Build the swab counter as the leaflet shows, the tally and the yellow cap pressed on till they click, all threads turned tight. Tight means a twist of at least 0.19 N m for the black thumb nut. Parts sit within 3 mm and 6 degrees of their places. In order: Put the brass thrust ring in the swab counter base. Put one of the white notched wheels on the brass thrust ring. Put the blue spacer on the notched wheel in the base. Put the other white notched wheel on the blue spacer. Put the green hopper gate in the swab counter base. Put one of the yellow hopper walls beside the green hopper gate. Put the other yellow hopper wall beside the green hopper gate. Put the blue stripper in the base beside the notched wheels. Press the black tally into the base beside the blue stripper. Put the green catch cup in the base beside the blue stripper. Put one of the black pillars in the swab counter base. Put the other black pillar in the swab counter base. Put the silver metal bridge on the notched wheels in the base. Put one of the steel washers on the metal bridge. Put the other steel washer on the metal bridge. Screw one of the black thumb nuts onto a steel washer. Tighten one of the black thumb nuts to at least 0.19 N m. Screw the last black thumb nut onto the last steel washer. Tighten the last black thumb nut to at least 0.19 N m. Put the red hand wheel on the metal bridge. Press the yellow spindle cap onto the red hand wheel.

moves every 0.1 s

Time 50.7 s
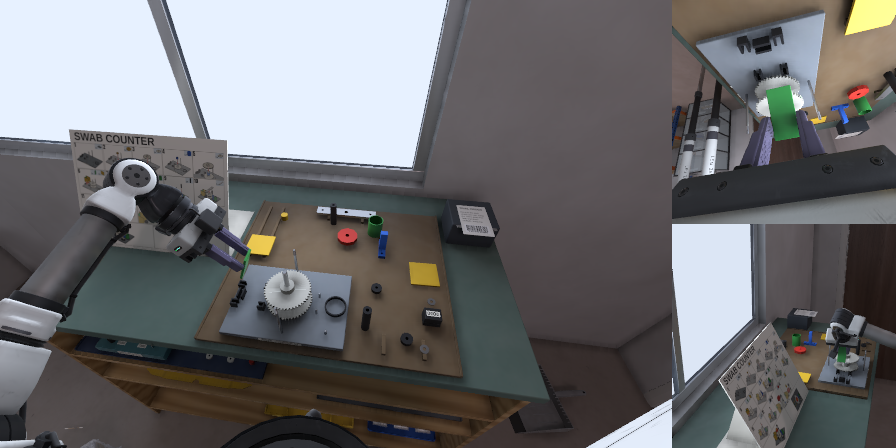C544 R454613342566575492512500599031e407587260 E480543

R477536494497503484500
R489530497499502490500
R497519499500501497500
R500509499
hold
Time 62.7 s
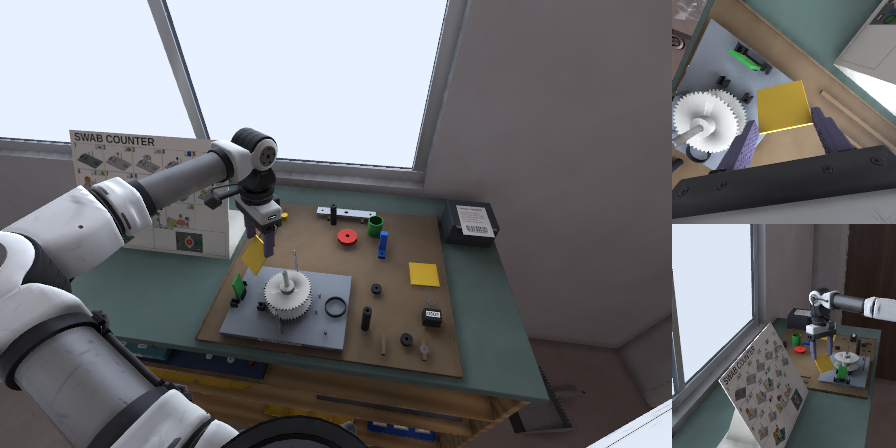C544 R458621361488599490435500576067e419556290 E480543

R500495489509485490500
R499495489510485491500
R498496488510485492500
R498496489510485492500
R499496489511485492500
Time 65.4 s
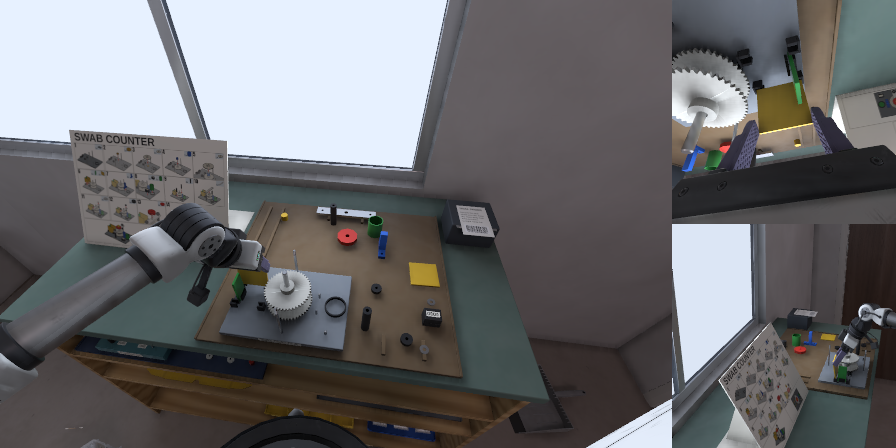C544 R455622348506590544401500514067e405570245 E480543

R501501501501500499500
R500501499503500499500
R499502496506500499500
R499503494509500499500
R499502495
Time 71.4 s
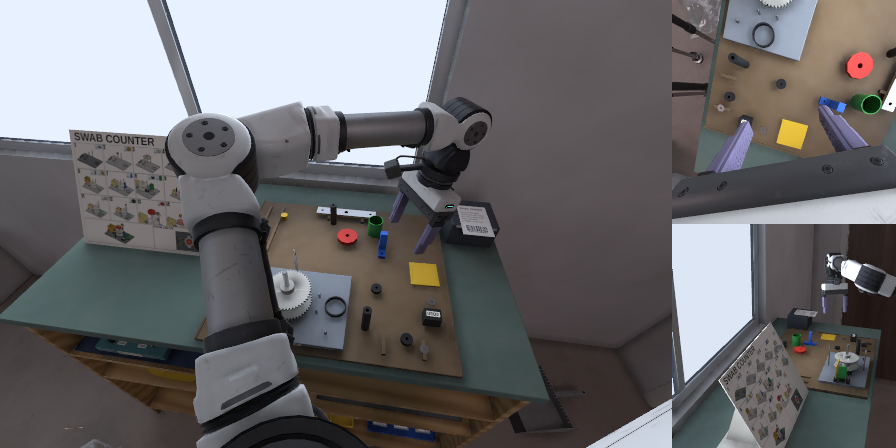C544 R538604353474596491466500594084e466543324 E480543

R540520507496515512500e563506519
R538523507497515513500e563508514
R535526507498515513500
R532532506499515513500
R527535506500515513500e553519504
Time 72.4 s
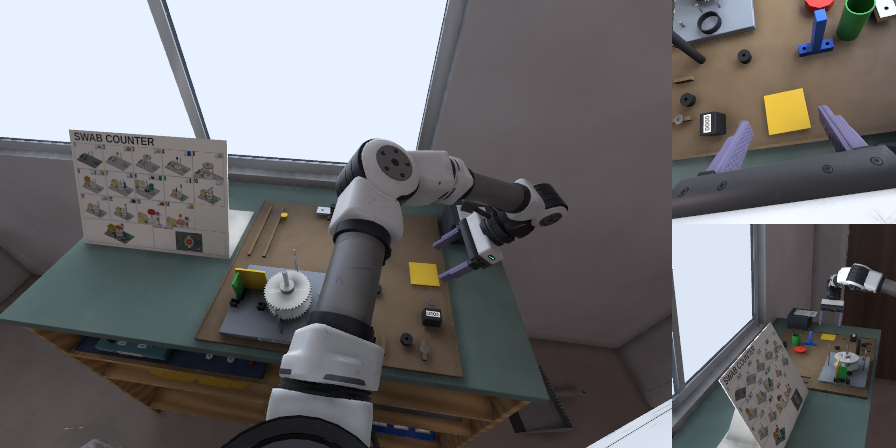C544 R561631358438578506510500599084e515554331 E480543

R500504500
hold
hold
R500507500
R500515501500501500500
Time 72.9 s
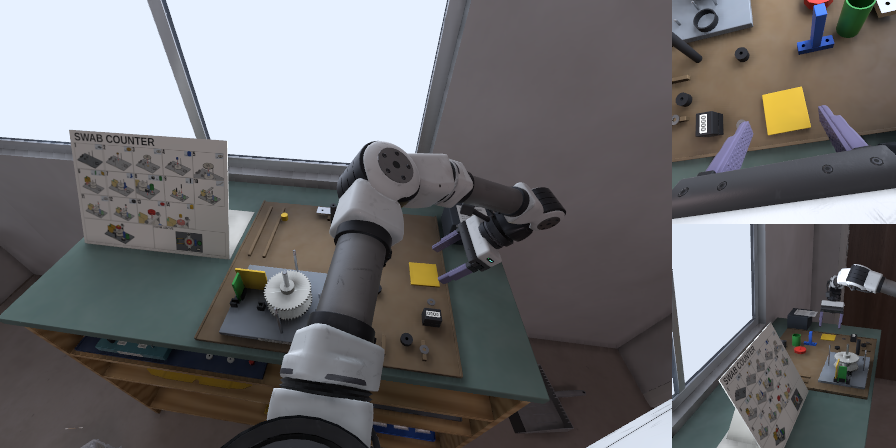C544 R561633358439579506510500599084e516555331 E480543

R500521501
R501522501
R500518500
R500512500
hold
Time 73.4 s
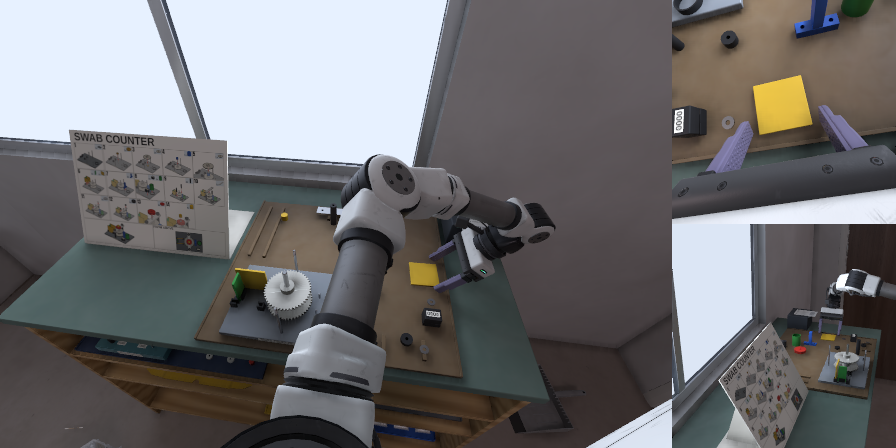C544 R561642358438579507511500599084e517560332 E480543

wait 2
R500500500500500500460
R500500500500500500460
R500500500500500500460
hold
R500500500500500500460
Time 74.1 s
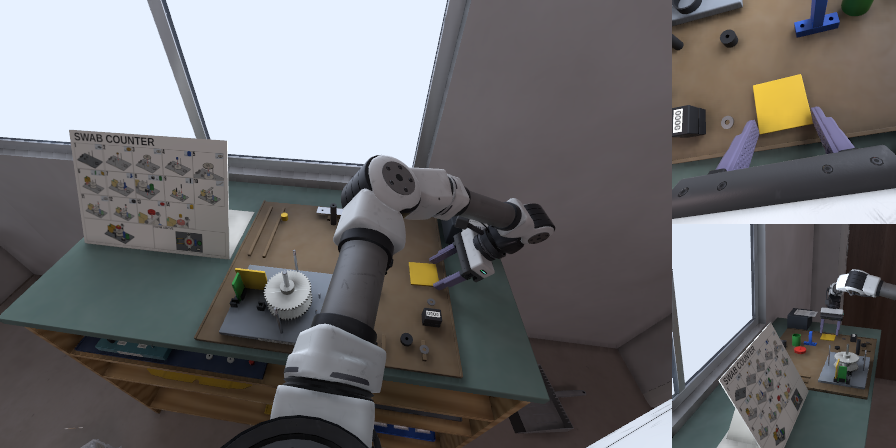C544 R561642358439579507511500599067e517560332 E480543

R500500500500500500490
R500500500500500500490
R500500500500500500490
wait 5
R500493500
R499484499500501499500
R495472499499504496500
R489465499499509493500
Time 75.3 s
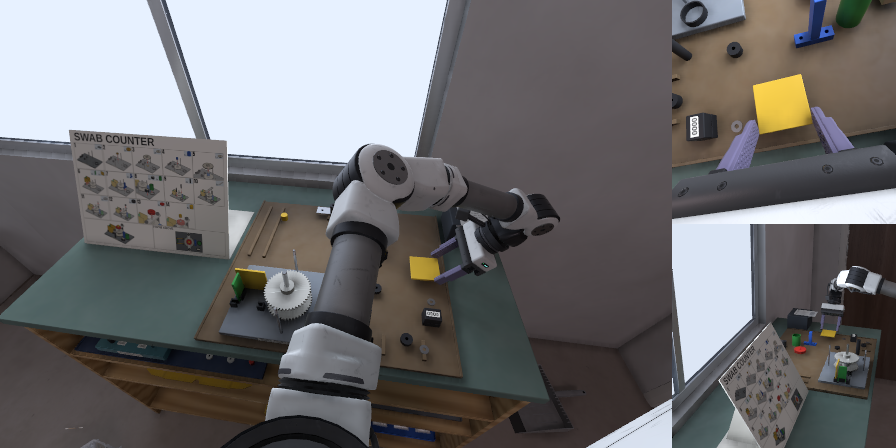C544 R560634358442581509515500599067e514556332 E480543

R480466498498513490500
R473470496497514488500
R468475495496515487500e434482495
R467477494495515488500e430494493
R466479494494515488500e430507492
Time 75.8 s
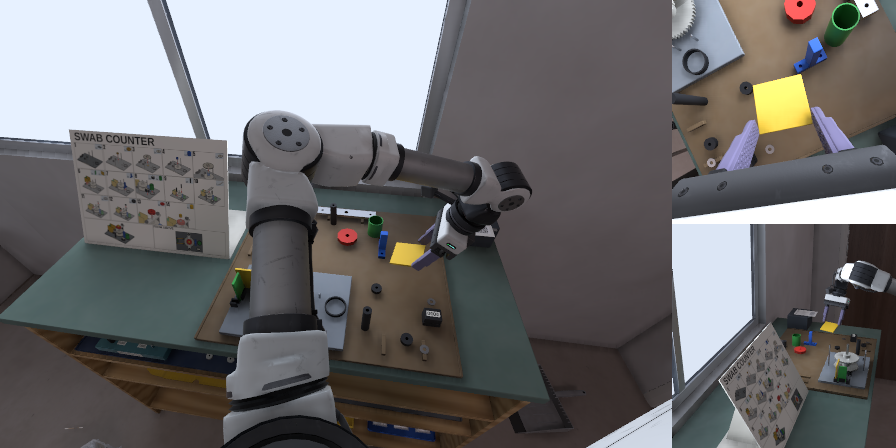C544 R545620355464592516540500592067e484544329 E480543

R465480494494515489500e432508487
R464481494493515489500e435505481
R464482492493515489500e440504476
R464483492492515489500
R463484492492515490500
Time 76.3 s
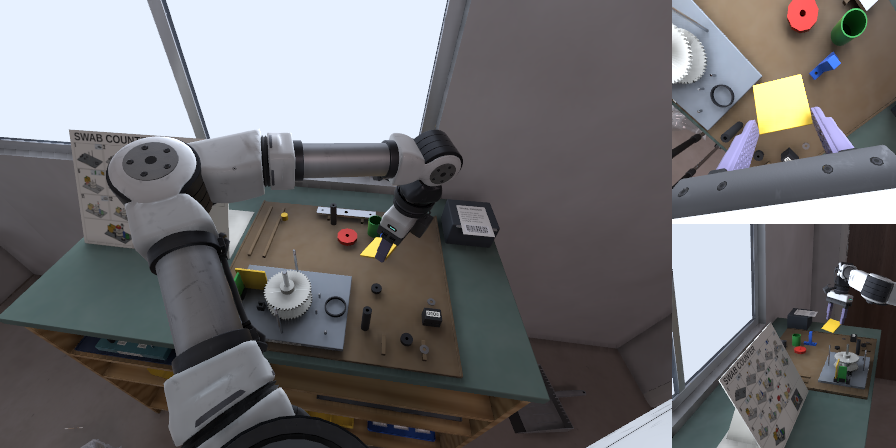C544 R527611351487599511563500577067e451547319 E480543

R462485492491515491500
R462485491490515491500
R462486490490516492500e464508470
R461486490490516492500e469507471
R460487490489515493500
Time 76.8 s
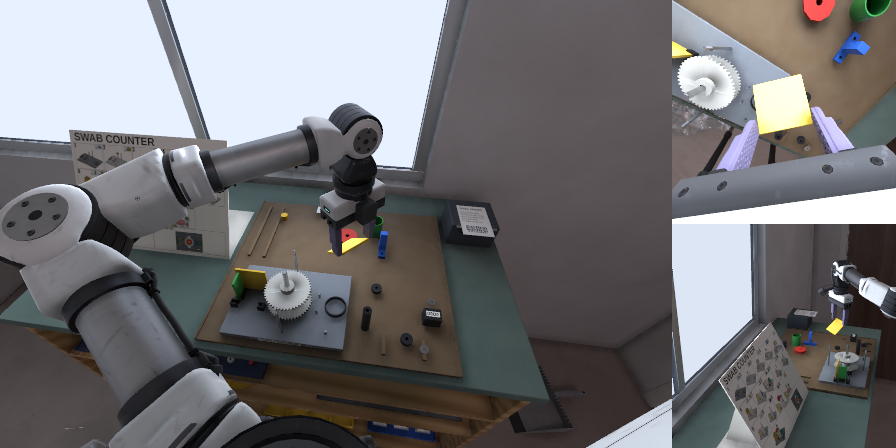C544 R508603346504600495582499557067e430553304 E480543

R460488490488515493500
R459489490488515494500e482509479
R459489490488516495500e486495478
R458490490488516496500e491482478
R457491490488516496500e494478480
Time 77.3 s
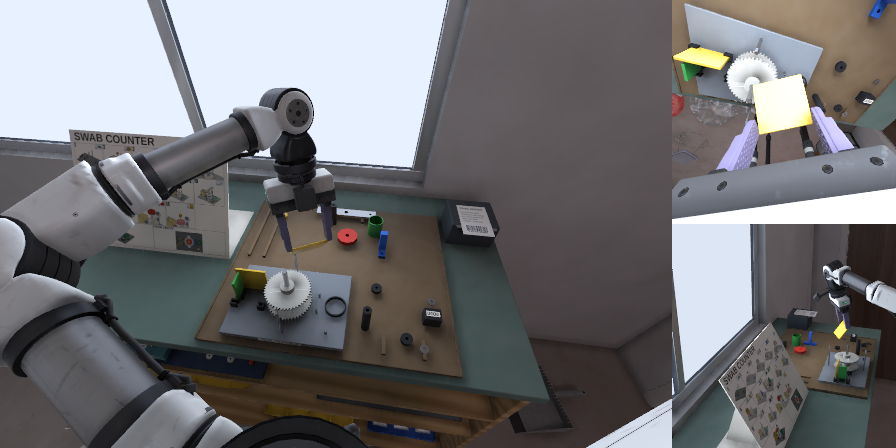C544 R486597341510595472594500533067e421553292 E480543

R456494489487515497500e496483484
R456496489487515497500e498486488
R456499489487516498500e500488492
R456502490487516499500e502488495
R458510490487516500500e502495500
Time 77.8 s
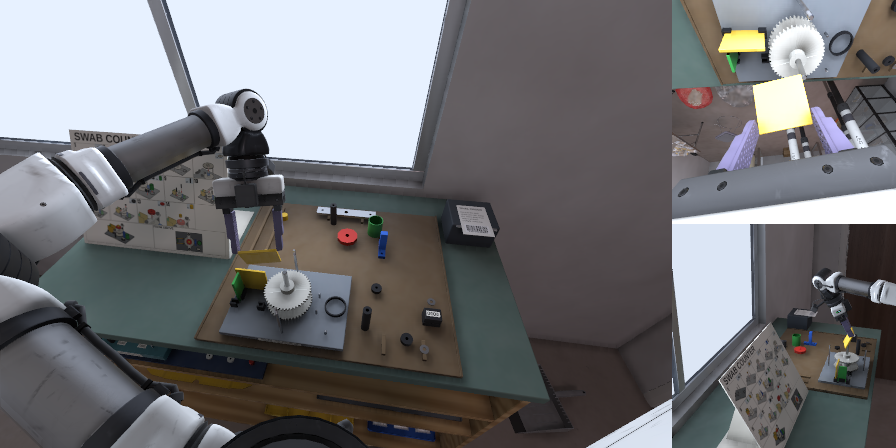C544 R464597336504586449600500506067e420546286 E480543

R461518491487515500500e503496503
R471528493488515501500e505500509
R482536496490513501500e506506515
R492541498494508501500e503515515
R497541500
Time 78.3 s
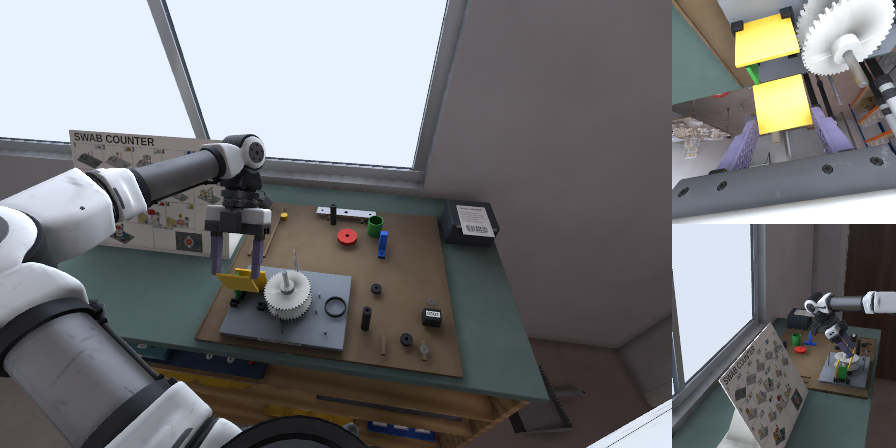C544 R453613333491576435599500486067e422548290 E480543

R500531500
R501519500
R501509500
R500503500500500500500
hold
hold
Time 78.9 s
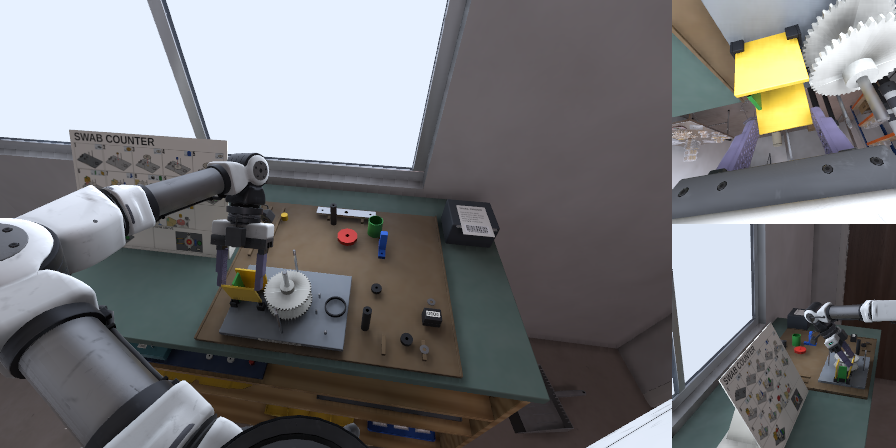C544 R453620333491576435599500486067e421554292 E480543

R500502499
R500504499
R500505499
R500504500
R500502499
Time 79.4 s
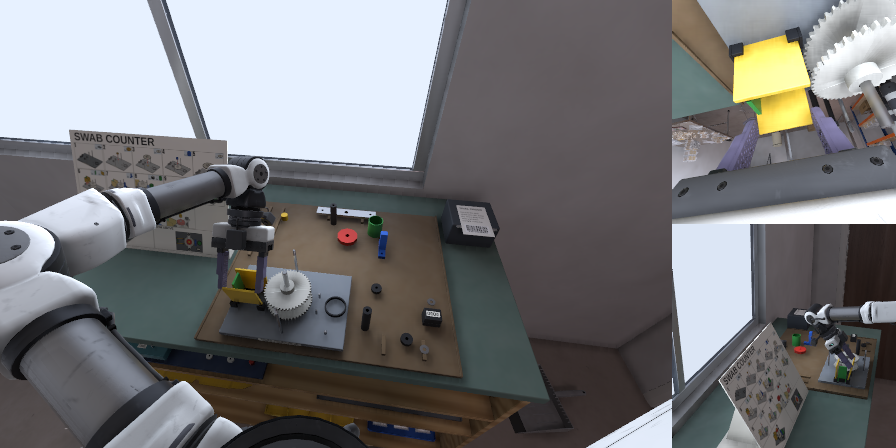C544 R453622333491576435599500486067e421555292 E480543

R499501498
R499500497
R499500497
R500500498499500500500
R500501500497500501500
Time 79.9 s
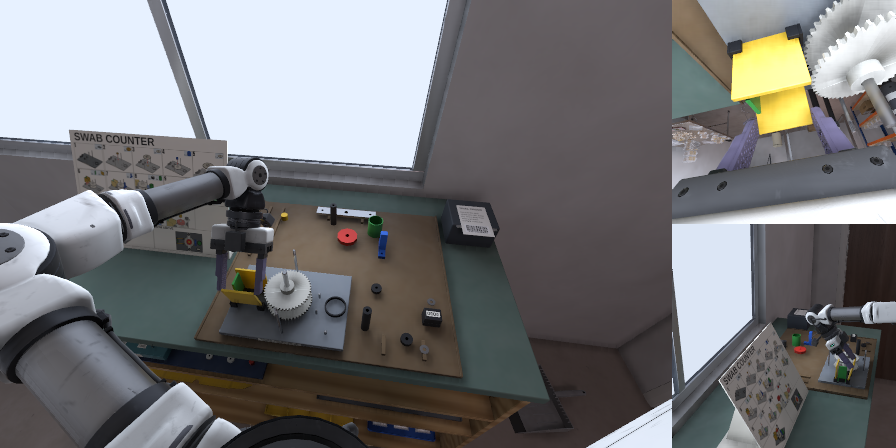C544 R453622332491576436599500486067e420555291 E480543

R501502504493500501500e511497516
R501503506491500501500e516493521
R501502505494500501500e512494515
hold
hold
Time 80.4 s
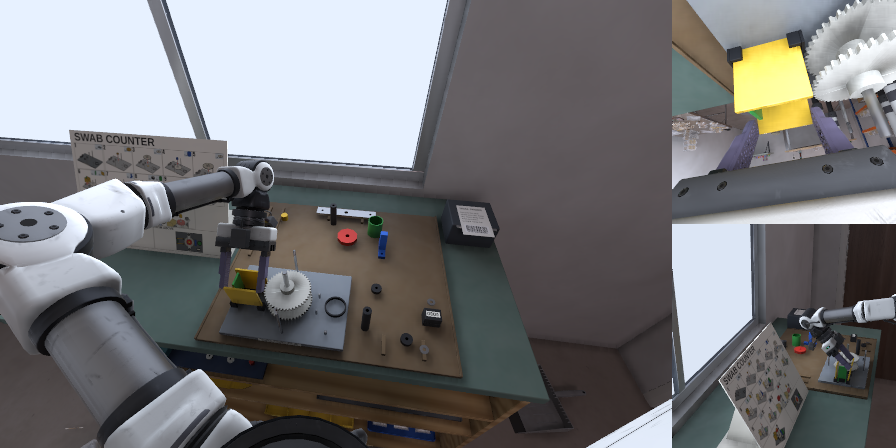C544 R453623333490569428599500486067e425553297 E480543

hold
R500502502496500501500
R500504504493500501500e509506514
R501506504491500501500e514503519
R501505504492500501500e516496517
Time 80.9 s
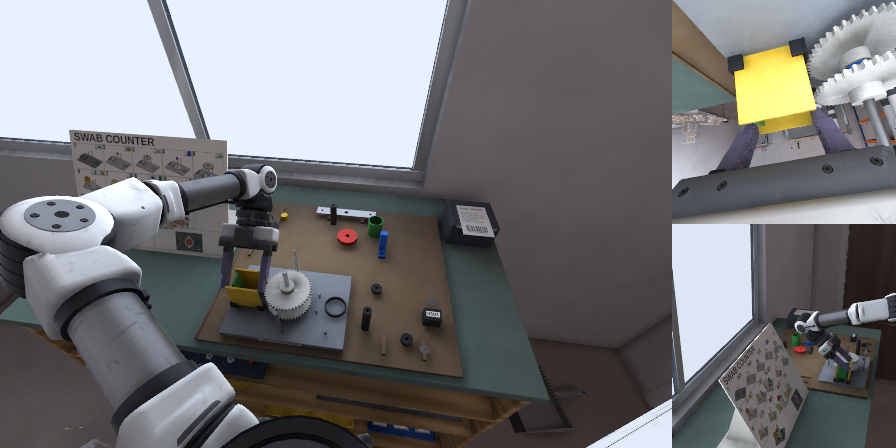C544 R453625335490562422599500487067e428555302 E480543

Re511496511
hold
R499500500500500500500
hold
R500500500500500500511
hold
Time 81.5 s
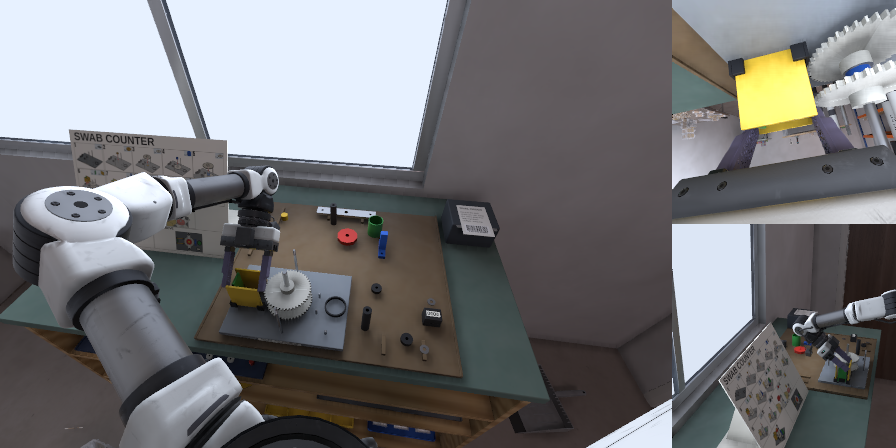C544 R453625335489560421599500487067e431554304 E480543

hold
hold
hold
hold
hold
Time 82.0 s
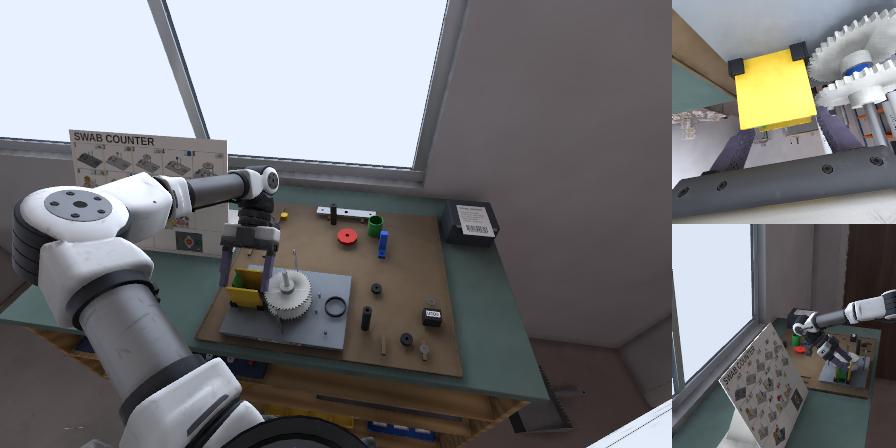C544 R453625335489560421599500486078e431553304 E480543

hold
hold
hold
hold
R500493500
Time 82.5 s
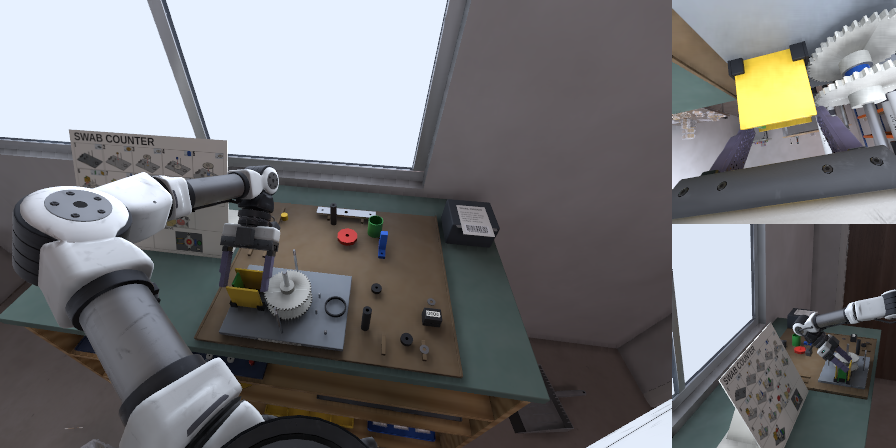C544 R453625335489560421599500486078e431553304 E480543

R502483501502500500460e502486497
R508469505506500499460e503474492
R517460510511500498460e505467489
R528460515514500498500
R537467520514500498467
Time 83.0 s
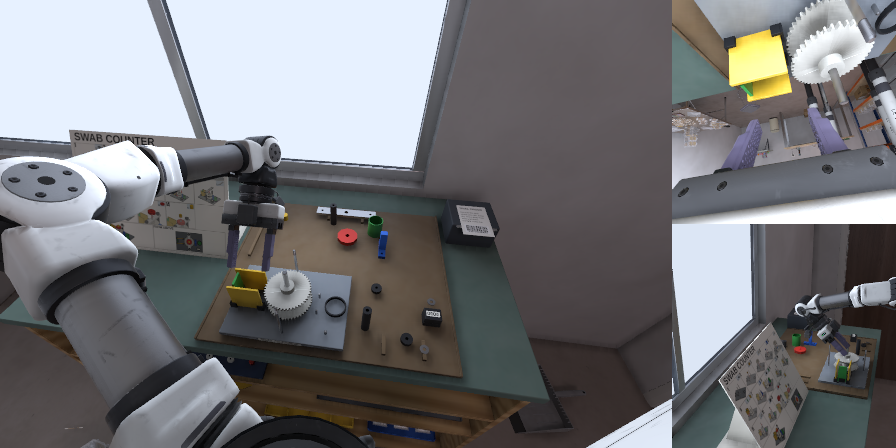C544 R459610339490570430599500486052e433541301 E480543

R544475523513500498500e509494506
R547482525513500498500e510500511
R548487526514500498500e514498513
R550491527514500498500
R551495527514500498500e516507518
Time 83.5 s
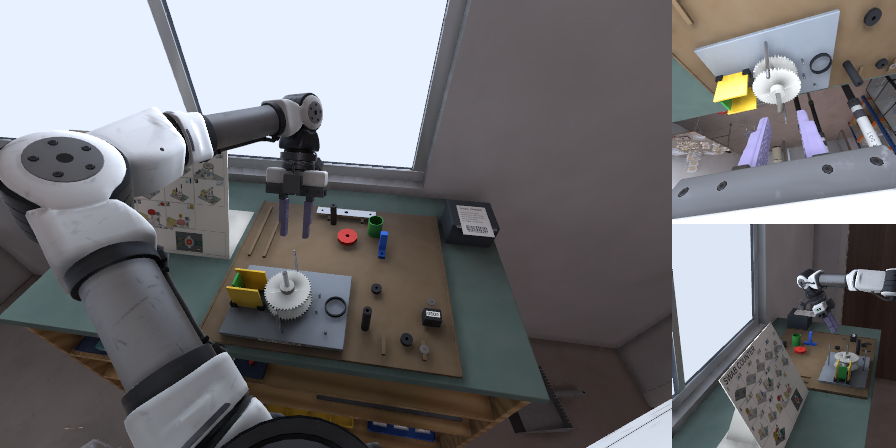C544 R483601352492585449599501486033e440539306 E480543

R551499527514500497500
R550503527514499497500
R551505527514500498500
R551508527514500498500
R549512527514500498500e523510519
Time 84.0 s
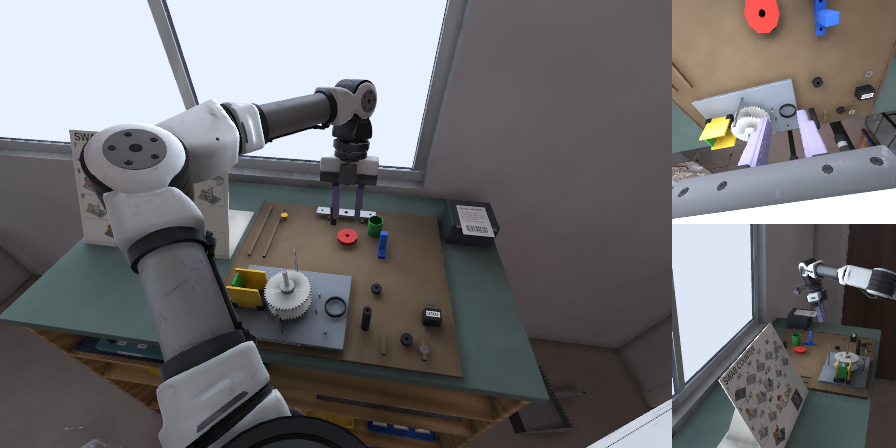C544 R509602366496596471599500486033e451542316 E480543

R547518527514500498500e521517519
R545523525514500498500e520517517
R537528521513500498500
R528530516512500498500
R516527510509500498500
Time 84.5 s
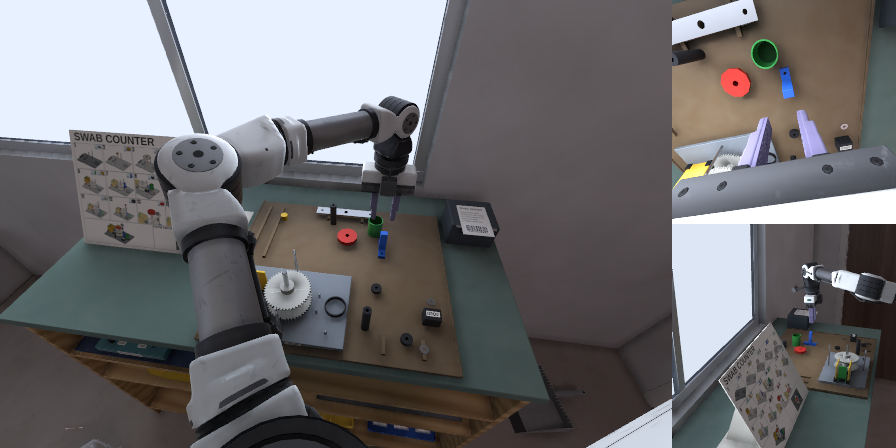C544 R530614377499600493599500486033e461549325 E480543

R507521505507500499500
R502512502
hold
hold
hold
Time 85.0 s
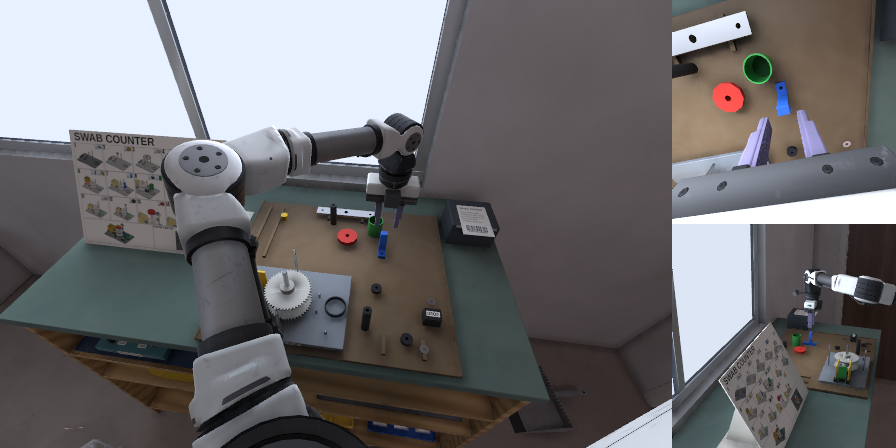C544 R532620378500600499599500486033e460551325 E480543

R499507500
R499515500
R499522500
R500523500
R500519500
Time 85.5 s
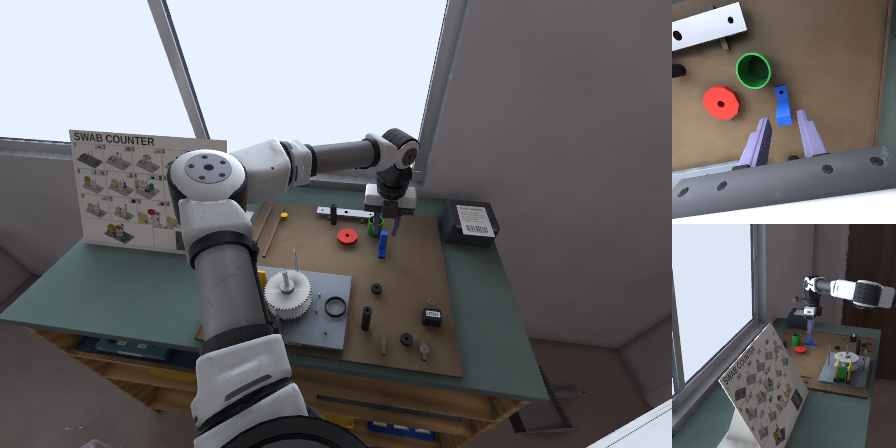C544 R532629378499600499599500486033e460555326 E480543

R500512500
hold
R500501500
R500500500500500499467
hold
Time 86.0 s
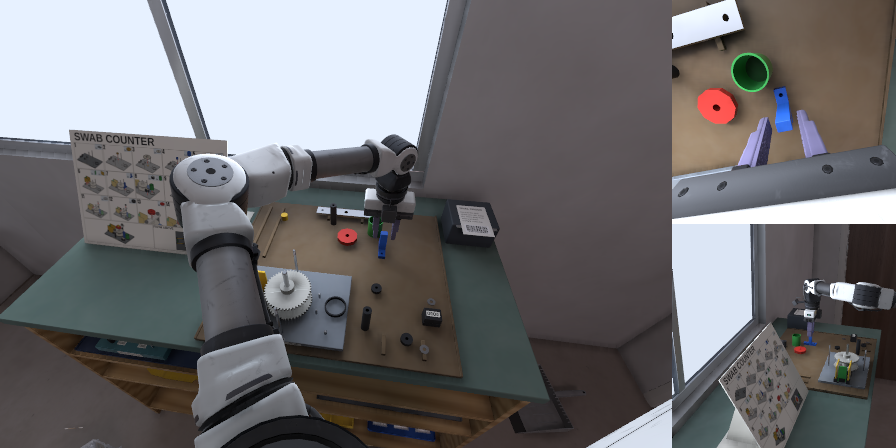C544 R532631378500600499599500486033e460557326 E480543

R500500500500500500500
hold
hold
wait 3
R499494500
R497487498
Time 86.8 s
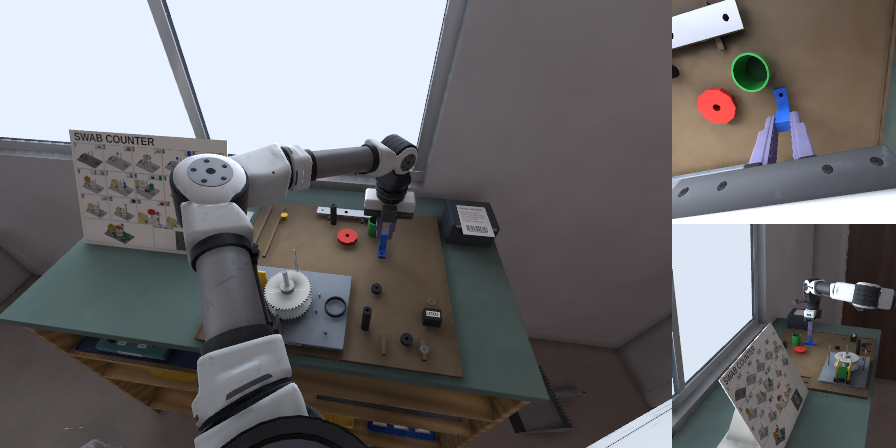C544 R532630378500600499599500486017e460556326 E480543

R489479488
R479475477
R469478468
R465484464
R464490462
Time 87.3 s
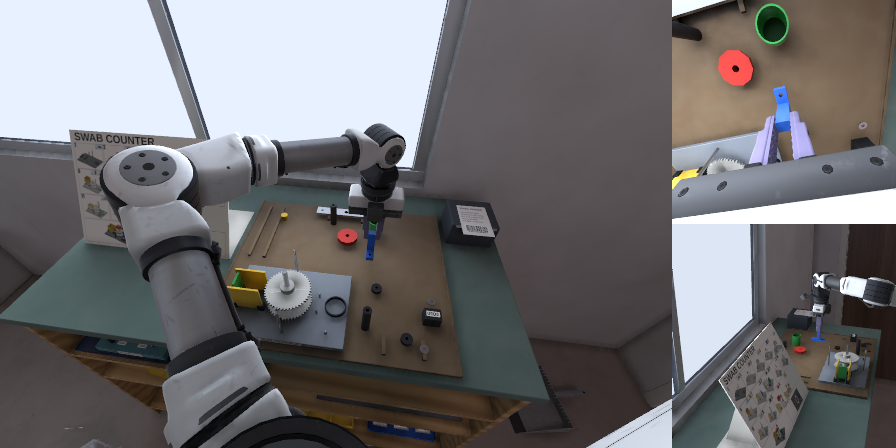C544 R520620367500600500599500486017e447548316 E480543

R464492461e460500468
R464494461e460505466
R464496461e463503463
R464498461
R464499462
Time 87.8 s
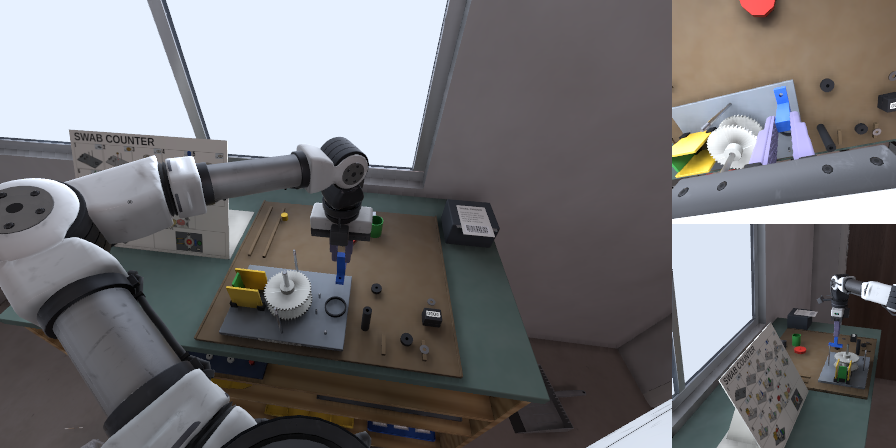C544 R502617347500600500599500486017e427548298 E480543

R467505465
R473510471
R484513483
R494512494
hold
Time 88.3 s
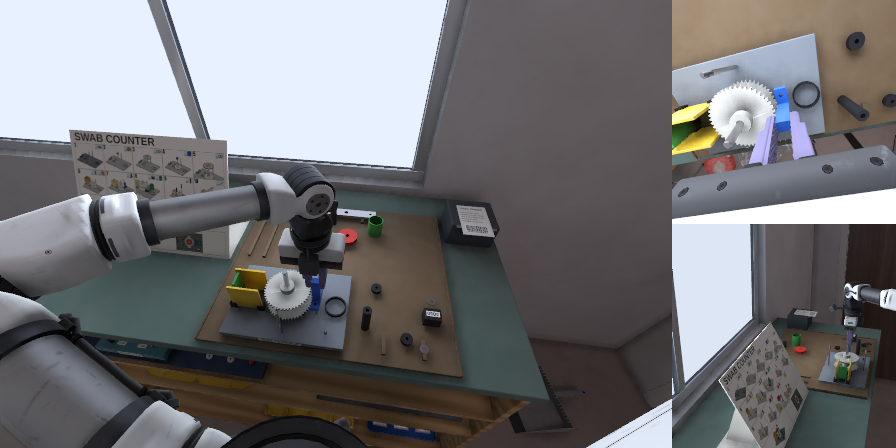C544 R491621335500600499599500486017e418550284 E480543

R500503500
R500500500
hold
hold
R501503500
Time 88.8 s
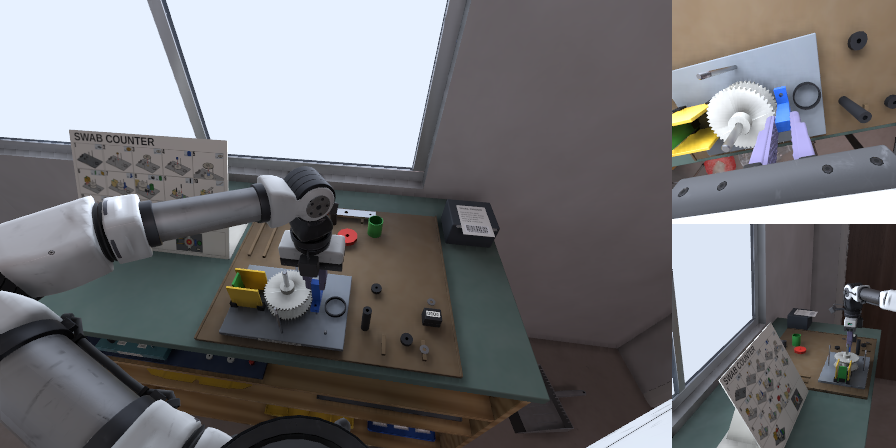C544 R491622335500600499599500486017e418550284 E480543

R501505499500500501500
R501507499
R500507500
hold
hold
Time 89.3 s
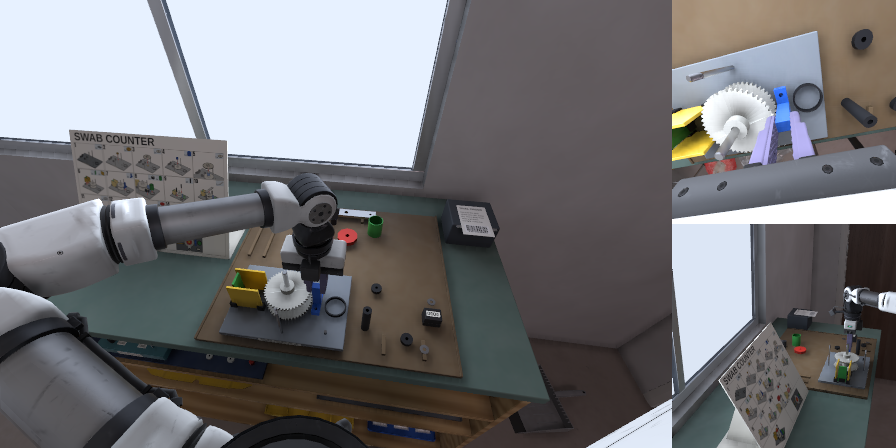C544 R491625335499600499599501486017e418551285 E480543

R500500500
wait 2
R500503500
R501505500499501500500
R501507500
R500506501500500500500
R500504500
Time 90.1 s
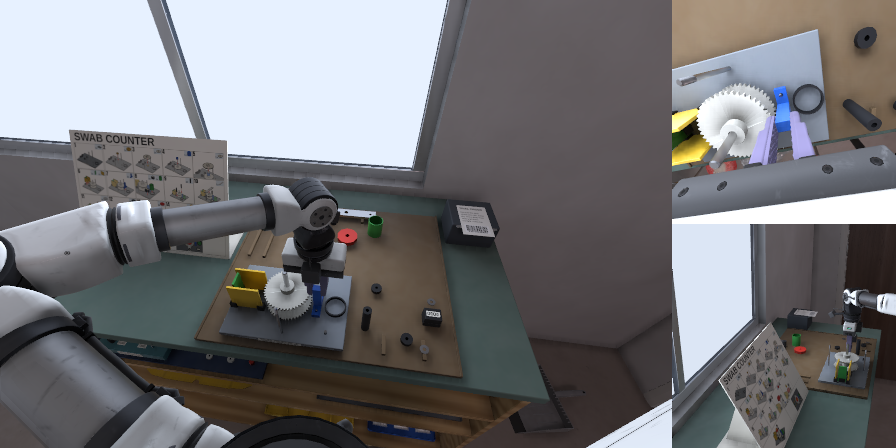C544 R491627335499600498599501485017e418552286 E480543

hold
hold
hold
R500501500499500500511
hold
R500501500500500500500
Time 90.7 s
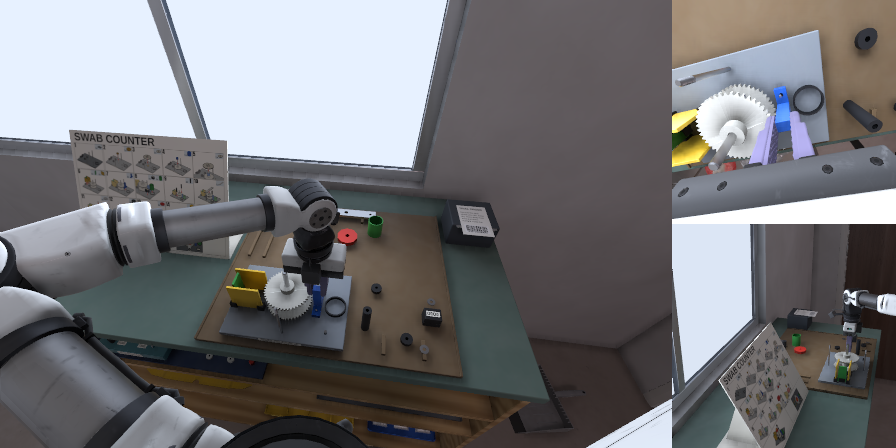C544 R491627335499600499599500486017e418553286 E480543

hold
hold
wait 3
R500494500
R502488500500500500524
R516483498
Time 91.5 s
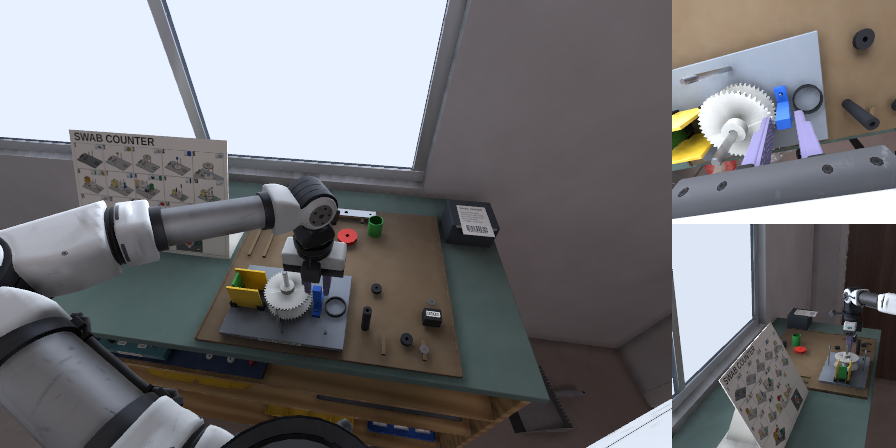C544 R492625335499600499599500486028e418552286 E480543

R532482496
R545488495
R550496494
R552501494
R553503493
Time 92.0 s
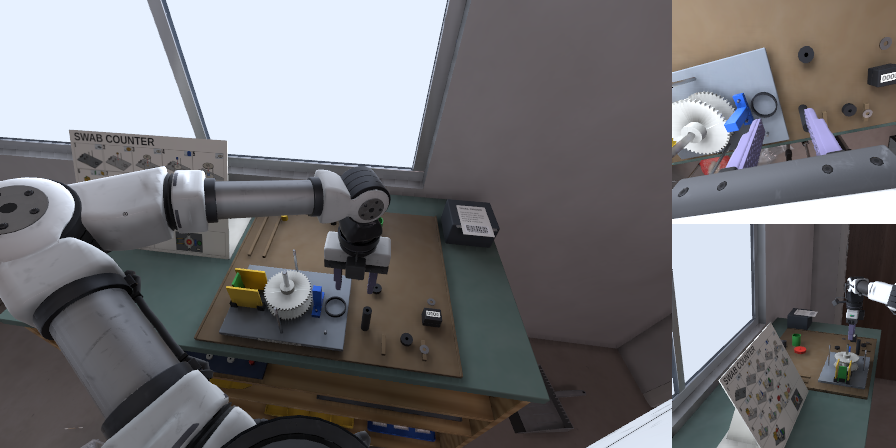C544 R513621332499600499599501486052e430547301 E480543

R553505493
R553507494
R552508494
R551509494501499499500
R546511494e542500524
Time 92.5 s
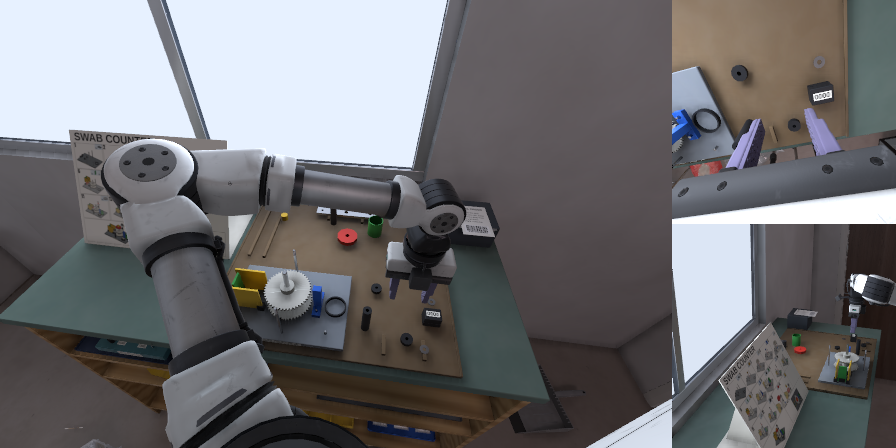C544 R540624329499600499599501486052e452548320 E480543

R539513495e538503520
R527513497
R517512498
R508508499
hold
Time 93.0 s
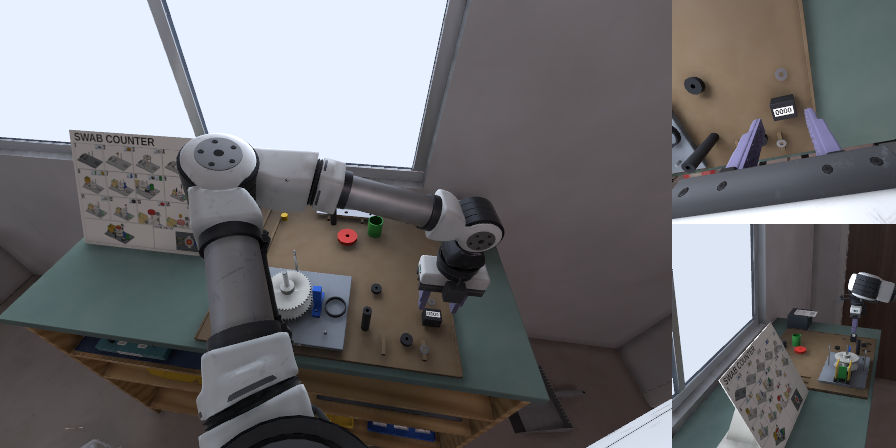C544 R552630327499600500599501487052e465550327 E480543

hold
hold
R499507501
R499515501
R499522500
R500523500
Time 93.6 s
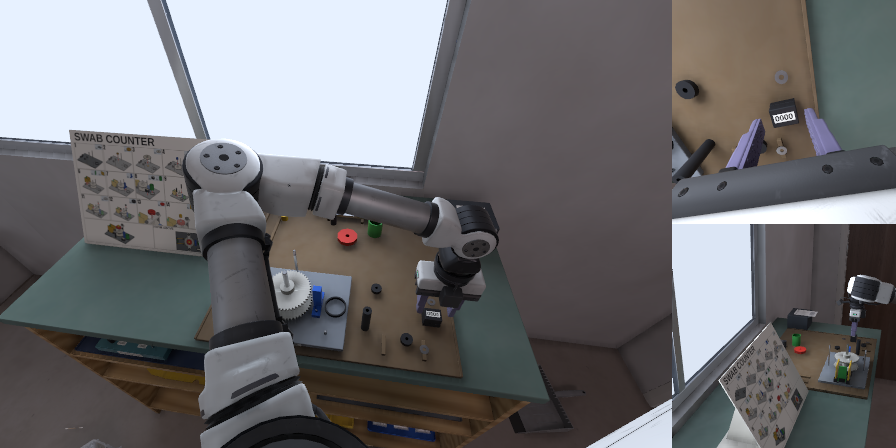C544 R552636328499600500599501486052e466553328 E480543

R500518500
R500511500
R500505500
hold
hold
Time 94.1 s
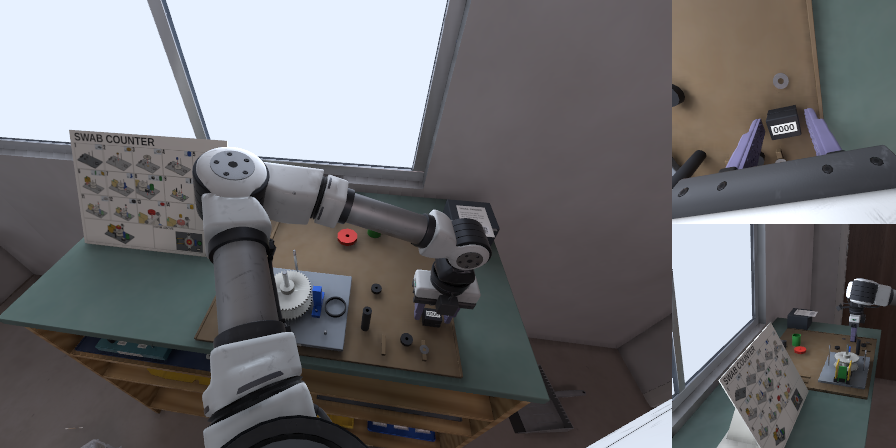C544 R552641328500600500599500487052e466555329 E480543

R500500500500500500460
R500500500500500500460
R500500500500500500460
hold
R500500500500500500460
R500500500500500500464
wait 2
